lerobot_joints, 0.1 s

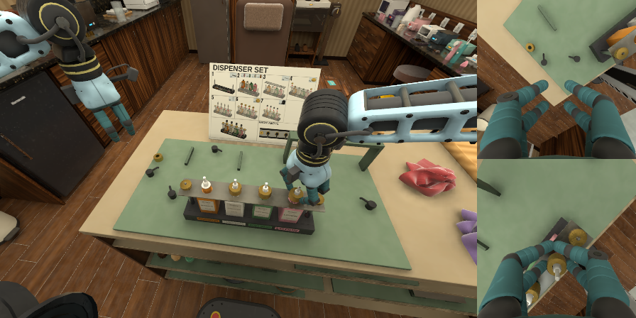R joints 128 31 -119 120 -72 75 38, 395 -112 163, 9 -12 -99, -77 -64 1, 0, tips 18 -10 127, 19 3 124, -19 21 131, -19 -21 131. L joints 124 68 -106 100 -75 104 -98, 446 347 259, 0 0 -100, -65 -76 0, 23, tips 19 19 131, 19 -20 131, -19 -20 131, -19 20 131. Torso joints 698. Base. Camera 132 11 547, 66 9 -74, 13 -99 0
{"right_j1.pos": 128.1, "right_j2.pos": 31.4, "right_j3.pos": -119.3, "right_j4.pos": 119.7, "right_j5.pos": -71.8, "right_j6.pos": 74.9, "right_j7.pos": 37.6, "right_grip.pos": 0, "right_thumb_x.pos": 18.5, "right_thumb_y.pos": -9.8, "right_thumb_z.pos": 126.5, "right_index_x.pos": 18.6, "right_index_y.pos": 2.7, "right_index_z.pos": 124.2, "right_middle_x.pos": -18.6, "right_middle_y.pos": 21.2, "right_middle_z.pos": 130.8, "right_ring_x.pos": -18.6, "right_ring_y.pos": -20.8, "right_ring_z.pos": 130.5, "left_j1.pos": 124.2, "left_j2.pos": 67.9, "left_j3.pos": -105.8, "left_j4.pos": 100.3, "left_j5.pos": -74.9, "left_j6.pos": 103.7, "left_j7.pos": -97.7, "left_grip.pos": 20, "left_thumb_x.pos": 18.6, "left_thumb_y.pos": 19.3, "left_thumb_z.pos": 131.3, "left_index_x.pos": 18.6, "left_index_y.pos": -19.7, "left_index_z.pos": 131.0, "left_middle_x.pos": -18.6, "left_middle_y.pos": -19.6, "left_middle_z.pos": 131.0, "left_ring_x.pos": -18.6, "left_ring_y.pos": 19.6, "left_ring_z.pos": 130.9, "t1.pos": 698.4, "forward.pos": 0.0, "left.pos": 0.0, "turn_left.pos": 0.0}

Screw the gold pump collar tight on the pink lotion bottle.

{"right_j1.pos": 127.6, "right_j2.pos": 32.6, "right_j3.pos": -118.6, "right_j4.pos": 120.7, "right_j5.pos": -73.3, "right_j6.pos": 74.2, "right_j7.pos": 31.4, "right_grip.pos": 22, "right_thumb_x.pos": 18.5, "right_thumb_y.pos": -24.7, "right_thumb_z.pos": 130.5, "right_index_x.pos": 18.6, "right_index_y.pos": 22.7, "right_index_z.pos": 130.2, "right_middle_x.pos": -18.6, "right_middle_y.pos": 22.2, "right_middle_z.pos": 129.8, "right_ring_x.pos": -18.6, "right_ring_y.pos": -21.8, "right_ring_z.pos": 129.5, "left_j1.pos": 124.2, "left_j2.pos": 67.9, "left_j3.pos": -105.8, "left_j4.pos": 100.4, "left_j5.pos": -74.9, "left_j6.pos": 103.7, "left_j7.pos": -97.7, "left_grip.pos": 20, "left_thumb_x.pos": 18.6, "left_thumb_y.pos": 19.2, "left_thumb_z.pos": 131.6, "left_index_x.pos": 18.6, "left_index_y.pos": -19.7, "left_index_z.pos": 131.0, "left_middle_x.pos": -18.6, "left_middle_y.pos": -20.1, "left_middle_z.pos": 131.1, "left_ring_x.pos": -18.6, "left_ring_y.pos": 19.4, "left_ring_z.pos": 130.8, "t1.pos": 698.4, "forward.pos": 0.0, "left.pos": 0.0, "turn_left.pos": 0.0}
